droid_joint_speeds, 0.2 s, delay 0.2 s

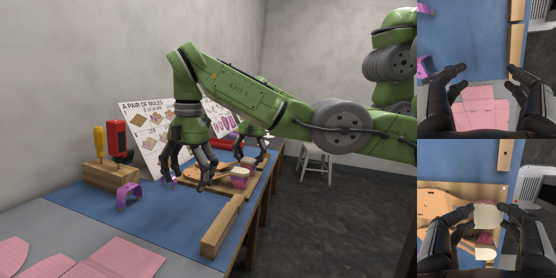R joints -20 -16 83 48 117 152 -47, 470 -49 76, 1 1 -100, -100 -8 -1, 37, tips 18 -27 146, 18 26 145, -18 33 146, -18 -30 145. L joints 12 2 83 30 69 -158 50, 531 298 126, -2 0 -100, -99 11 2, 72, tips 18 44 147, 18 -44 146, -18 -44 146, -18 44 146. Torso joints 639. Base. Camera 304 697 347, 40 -88 -26, -91 -42 4

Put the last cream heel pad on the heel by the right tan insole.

[0.00, 0.01, -0.03, 0.01, 0.01, -0.02, 0.01, 0.82, 0.000, 0.000, 0.000, 0.000, 0.000, 0.000, 0.000, 0.000, 0.000, 0.000, 0.000, 0.000, 0.00, 0.01, -0.01, 0.00, 0.00, 0.00, 0.00, 0.43, 0.000, 0.000, 0.000, 0.000, 0.000, 0.000, 0.000, 0.000, 0.000, 0.000, 0.000, 0.000, 0.000, 0.000, 0.000, 0.00]
